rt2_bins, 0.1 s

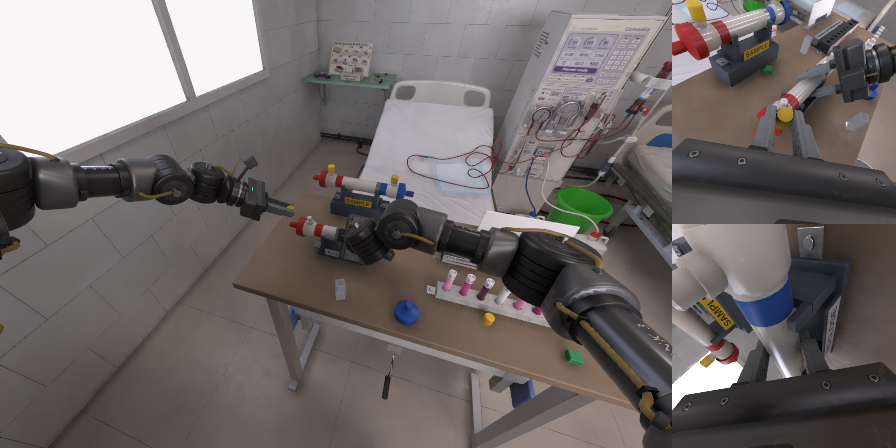R 662 54 62, 71 29 -65, -70 13 -70, 37. L 660 207 144, 30 -80 -52, -94 -35 0, 20. Base. Camera 132 11 576, 74 10 -66, 13 -99 0

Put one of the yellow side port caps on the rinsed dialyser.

0 128 128 128 128 128 128 255 131 119 127 128 128 128 255 128 128 128
